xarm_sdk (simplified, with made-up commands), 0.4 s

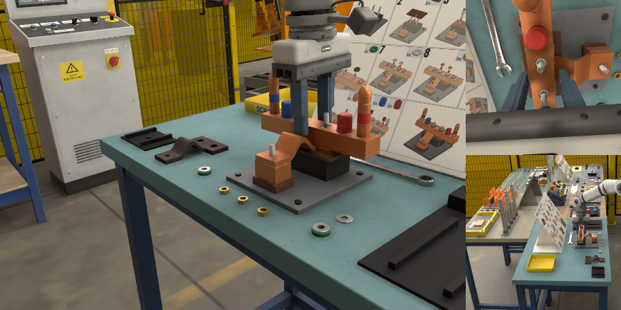R 616 -332 931, 1 0 -100, -98 -19 -1, 40. Base. Camera 253 -817 1120, 40 84 -36, 89 -45 -6
arm.set_servo_cartesian([616.4, -332.2, 930.6, -179.4, -0.4, -78.9])
arm.set_gripper_position(306)
base.move(0.0, 0.0, 0.0)

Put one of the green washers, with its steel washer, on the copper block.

arm.set_servo_cartesian([616.5, -332.2, 936.7, -180.0, -0.5, -78.9])
arm.set_gripper_position(323)
base.move(0.1, 0.0, 0.0)
